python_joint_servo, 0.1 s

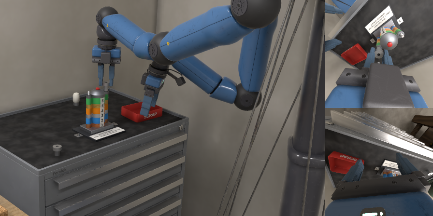R joints -3 -5 128 0 -111 3, 414 -199 98, 19 1 -98, 0 100 1, 94. L joints -40 55 47 0 -102 143, 568 -192 173, 0 0 -100, 98 22 0, 25. Torso joints 839. Base. Camera 46 1407 705, 18 -92 -35, -97 -22 6
right.servo_j([-0.047, -0.093, 2.227, 0.001, -1.941, 0.048])
right.gripper.move(0.094)
left.servo_j([-0.697, 0.958, 0.828, -0.002, -1.786, 2.491])
left.gripper.move(0.025)
torso.move(0.839)
base.move(0.000, 0.000, 0.000)

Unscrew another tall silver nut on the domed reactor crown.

right.servo_j([-0.045, -0.093, 2.227, 0.002, -1.940, 0.046])
left.servo_j([-0.699, 0.961, 0.820, -0.002, -1.782, 2.698])
left.gripper.move(0.037)
